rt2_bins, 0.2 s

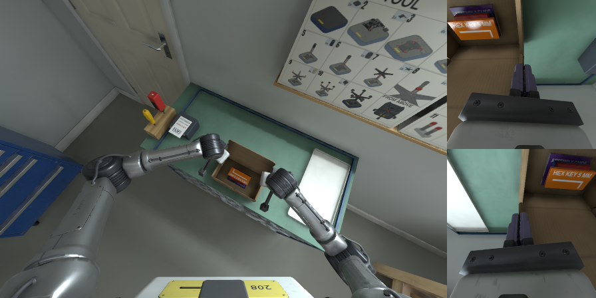R 338 -194 170, 23 -7 -97, 25 97 -2, 2. L 454 15 171, 18 -15 -97, 69 73 2, 2. Base. Head 0 69. Camera 216 0 852, 36 0 -93, 0 -100 0

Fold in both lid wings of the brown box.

0 126 138 124 125 113 90 255 119 125 124 117 120 166 254 128 128 128 128 128
